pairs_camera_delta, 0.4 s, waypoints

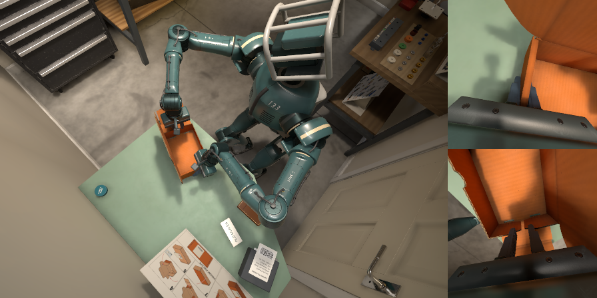R -210 -99 985, -9 35 93, -91 35 -22, 25. L -131 105 972, -55 48 69, -41 -87 28, 10. Base. Camera 981, 8 -34 -94

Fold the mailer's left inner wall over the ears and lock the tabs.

R: position x=-2 y=+3 z=+15 rotation rx=+0.6 ry=+0.0 rz=-0.1 grip=+1 | L: position x=-3 y=+6 z=+14 rotation rx=-0.4 ry=-1.8 rz=+0.6 grip=-2 | base forward=+0 left=+0 turn_left=+0.0
